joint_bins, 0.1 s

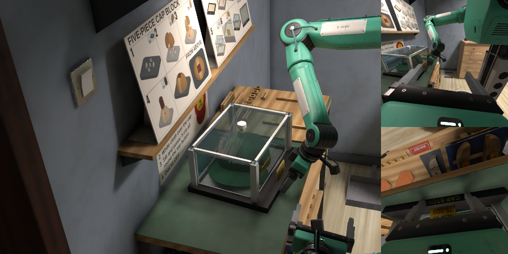R joints 83 13 -126 119 -140 78 -47, 434 -42 822, 45 -8 -89, 17 99 0, 100. L joints 28 97 -75 118 -1 66 -145, 299 328 1014, -1 -100 -6, -99 1 -14, 110. Torso joints 696. Base. Camera 250 1222 1810, 32 -79 -52, -94 -32 -9

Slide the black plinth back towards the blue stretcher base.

132 128 131 135 132 134 130 233 128 128 128 128 128 128 127 255 128 128 128 128
